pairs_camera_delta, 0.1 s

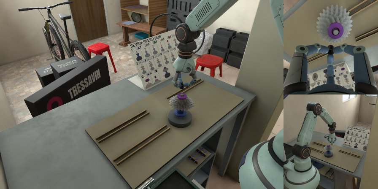R 188 -42 881, 3 81 58, -94 -17 29, 14, tips 0 -15 132, 12 9 132, -13 6 132. Base. Camera 1490, -4 -81 -58

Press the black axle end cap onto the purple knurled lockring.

position x=-4 y=+12 z=-39 rotation rx=-0.6 ry=+0.1 rz=-0.1 grip=-14 thumb thumb_x=+0 thumb_y=+20 thumb_z=-16 index index_x=-24 index_y=-17 index_z=-25 middle middle_x=+25 middle_y=-12 middle_z=-24
